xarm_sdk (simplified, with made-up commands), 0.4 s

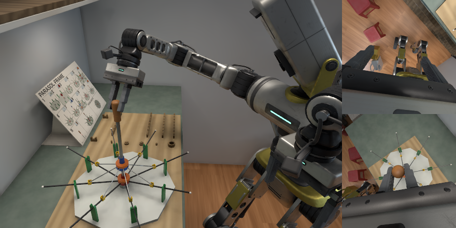R 528 -241 356, 43 37 -82, 65 -76 0, 24. L 282 199 322, 0 0 -100, 0 -100 0, 110. Base. Camera 650 372 701, -38 -77 -52, -90 43 3
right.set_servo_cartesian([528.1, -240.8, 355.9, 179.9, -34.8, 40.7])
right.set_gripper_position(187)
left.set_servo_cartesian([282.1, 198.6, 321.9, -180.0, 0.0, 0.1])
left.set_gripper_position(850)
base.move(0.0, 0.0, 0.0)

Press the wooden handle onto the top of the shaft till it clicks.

right.set_servo_cartesian([528.1, -240.9, 352.9, 180.0, -34.9, 40.7])
right.set_gripper_position(388)
left.set_servo_cartesian([282.1, 198.6, 321.7, -180.0, 0.0, 0.1])
